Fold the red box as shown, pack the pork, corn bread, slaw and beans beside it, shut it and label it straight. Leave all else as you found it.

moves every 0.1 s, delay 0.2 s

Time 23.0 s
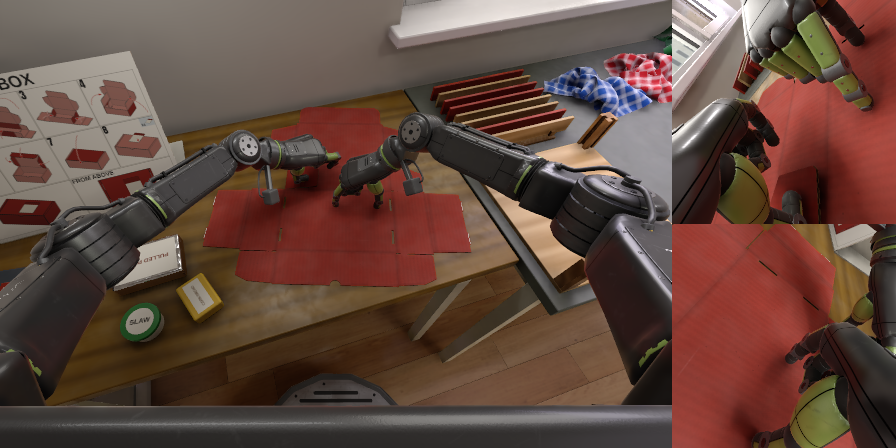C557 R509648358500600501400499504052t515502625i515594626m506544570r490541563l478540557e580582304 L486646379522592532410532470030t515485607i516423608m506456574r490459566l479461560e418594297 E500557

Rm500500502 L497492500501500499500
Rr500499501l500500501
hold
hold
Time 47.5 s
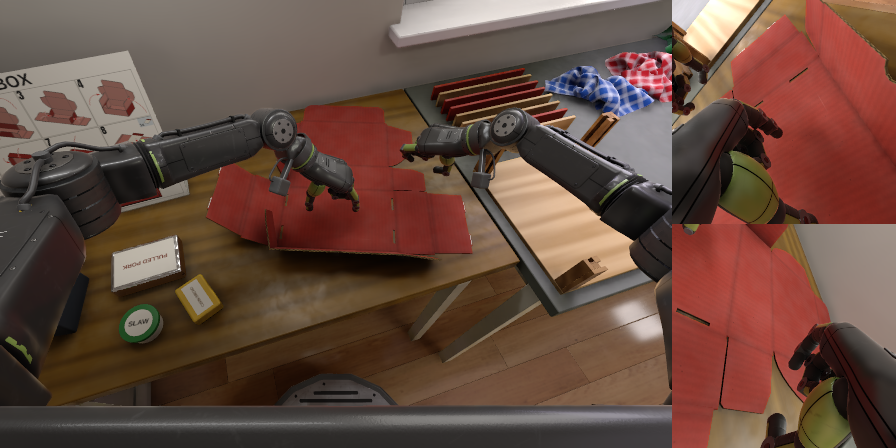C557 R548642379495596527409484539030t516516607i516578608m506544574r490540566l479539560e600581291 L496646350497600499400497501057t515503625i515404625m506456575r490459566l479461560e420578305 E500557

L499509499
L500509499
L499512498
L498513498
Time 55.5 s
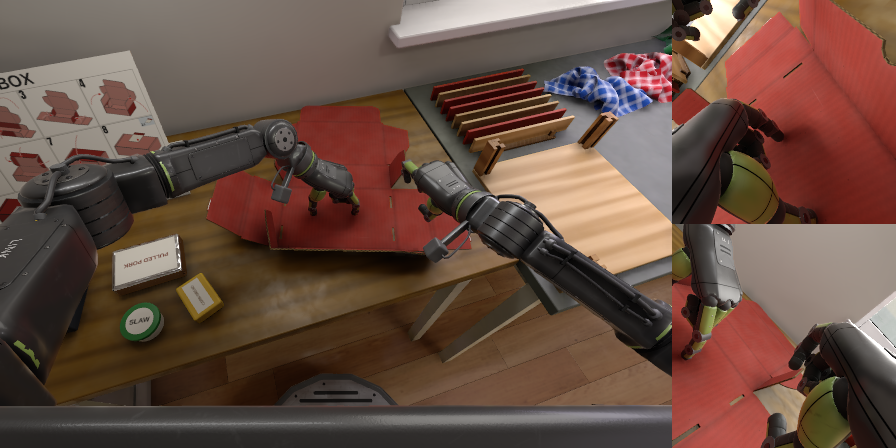C557 R536628346486588545460453579030t516516607i516578608m506544574r490540566l479539560e609605252 L497649352500600500400500501051t516499625i515409625m506457573r490460564l479461559e422580306 E500557

R499504469499514503500
R498508463499511502500
R498511458499506501500
R498512461e499498460
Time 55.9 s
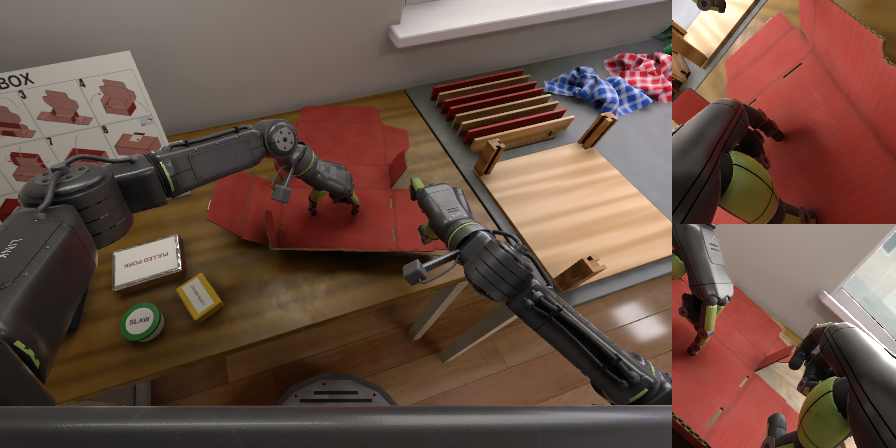C557 R537629333491588547482453586030t516516607i516578608m506544574r490540566l479539560e601613237 L497649352500600500400500501051t516499625i515409625m506457573r490460564l479461559e422580306 E500557

R498508477e501496477
R498503494500500500500e500498494
R499501501
hold
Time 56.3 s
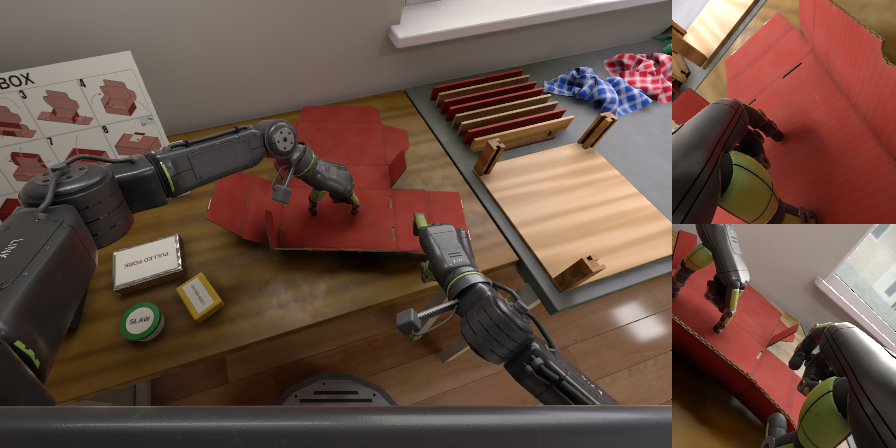C557 R536633320492588547485453587030t516516607i516578608m506544574r490540566l479539560e601613227 L497649353500600501400500500051t516499625i514409625m506457573r490460564l479461559e422580306 E500557

R500502501
R499511502
R499519502500499500500
R498522502
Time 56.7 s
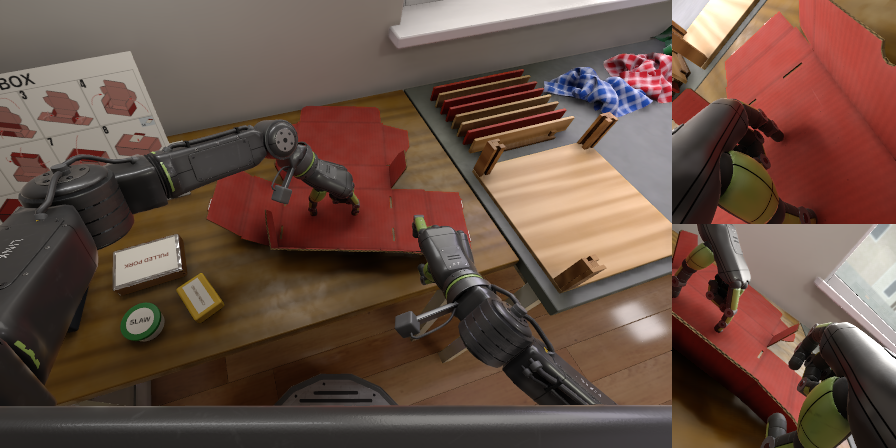C557 R536634320492588547485453587030t516516607i516578608m506544574r490540566l479539560e600613226 L497649353500600501400500501051t516499625i515409625m506457573r490460564l479461559e422581306 E500557

R500520504499497500500
R506509510495492499500
R512499516492489498500
R511497517492490497500
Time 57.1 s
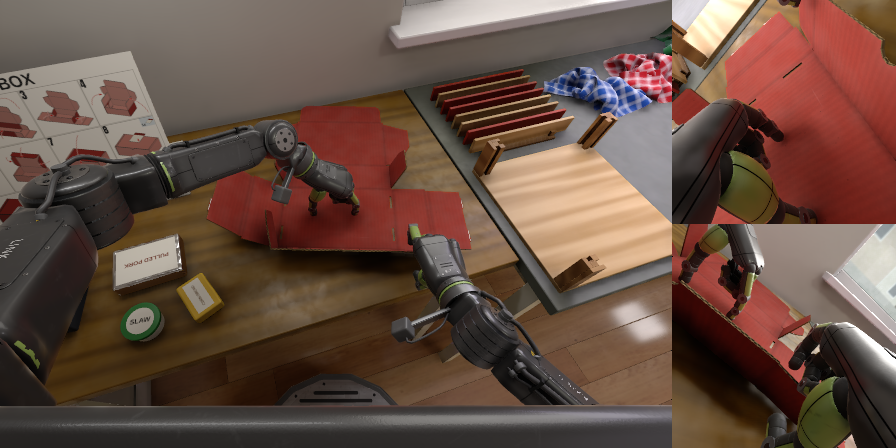C557 R536642322490589545482453587029t516516607i516578608m507543572r490540566l479539560e603612228 L497649353500600501400500500051t516499625i514409625m506457573r490460564l479461559e422581306 E500557

R506497515493491498500
R502495513494491498500
R501494513494491498500
R498492517493489497500
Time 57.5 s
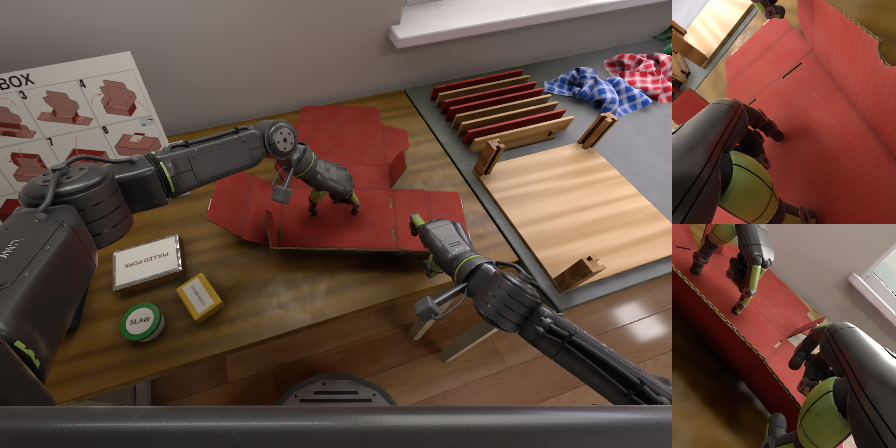C557 R539641327487593534467464587030t516516607i516578608m506544574r490540566l479539560e612603242 L497649352500600501400500501051t516499625i515409625m506457573r490460564l479461559e421580306 E500557

R494490520493485497500
R489489520494483497500
R484490517497482498500
R480491513499481500500
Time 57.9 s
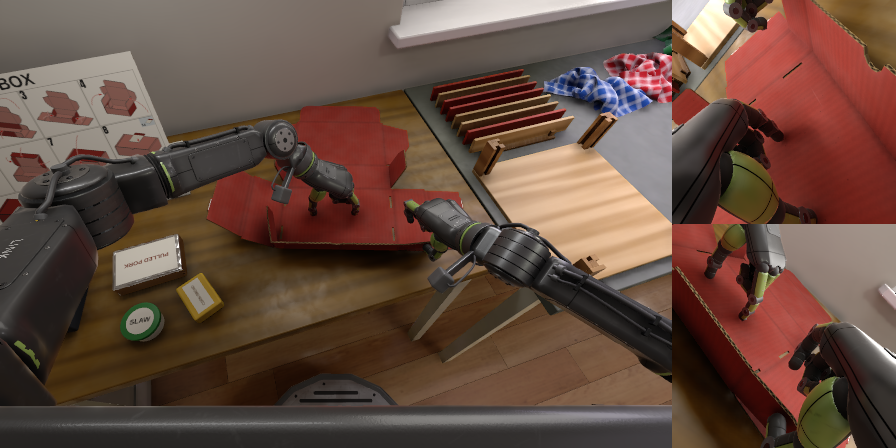C557 R537638334487596523449474582030t516516607i516578608m506544574r490540566l479539560e616595258 L497649352500600501400500501051t516499625i515409625m506457573r490460564l479461559e421580306 E500557

R478492510499481501500
R476494506499482501500
R475496502500482500500t501500499
R476498499500482500500
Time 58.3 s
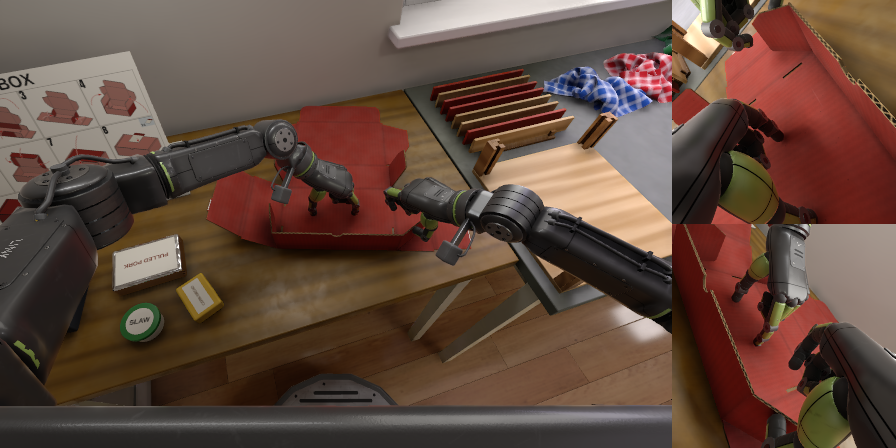C557 R529635339482597517428476565030t515516608i516578608m506544574r490540566l479539560e613590270 L497649352500600500400500501051t516499625i515409625m506457573r490460564l479461559e421580306 E500557

R477499496500482501500
R479501493500481501500
R481502491500481502500
R483502489501482503500
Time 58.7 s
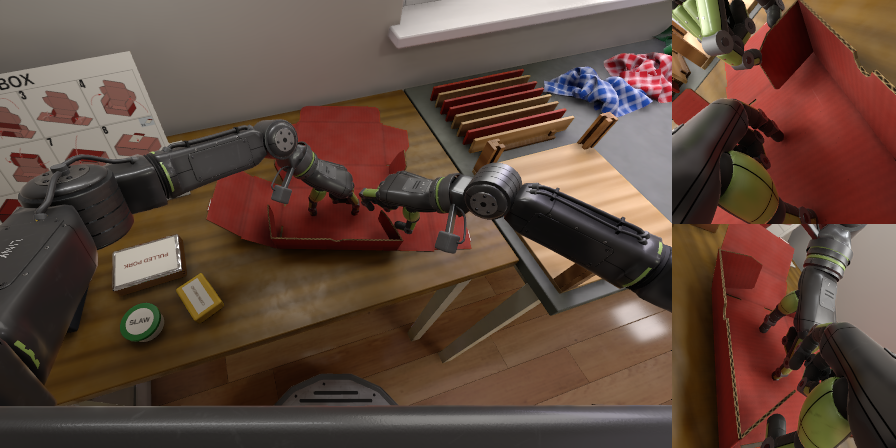C557 R519634338478597512413475543030t516516607i516578608m506544574r490540566l479539560e609589277 L497649352500600500400500501051t516499625i515409625m506457573r490460564l479461559e422580306 E500557

R485503487501482504500
R488504486501481505500
R489504485500482505500
R492505485500483505500
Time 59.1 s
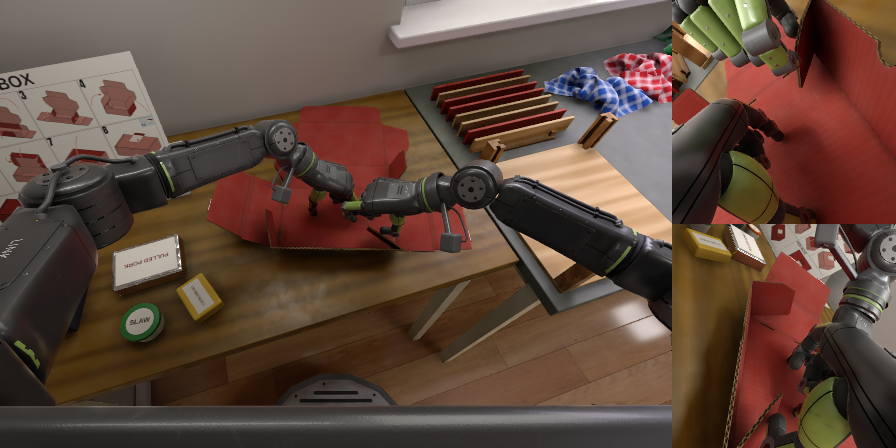C557 R512635333471596506406471517030t516516607i516578608m506544574r490540566l479539560e605592280 L497649352500600500400500501051t516499625i515409625m506457573r490460564l479461559e422580306 E500557

R496503489500485504500
R508495505500493502500e499497504
R519489519500501501500e506491503
R530490519500506500500t500500499e513490496
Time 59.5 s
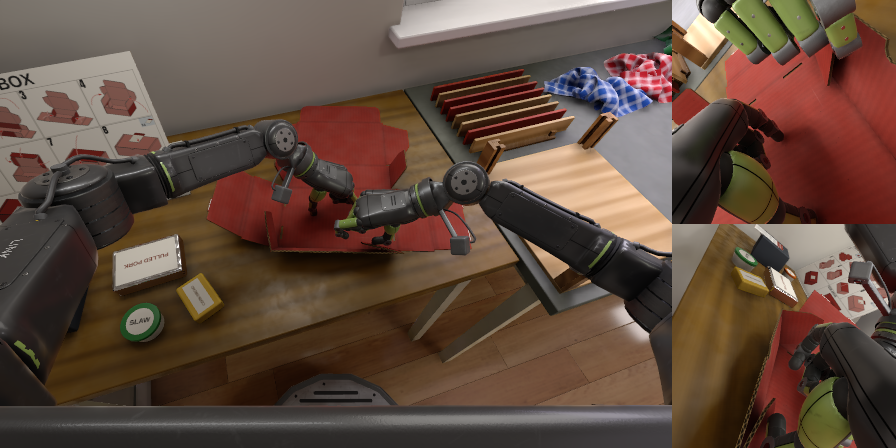C557 R509636327464593498407464495030t516516607i516578608m506544574r490540566l479539560e602594281 L497649352500600500400500501051t516499625i515409625m506457573r490460564l479461559e422580306 E500557

R536494511500507500500e518491487
R538499501500507500500t500499500e522491479
R535500493500506500500t500499500
R529483495500504499500
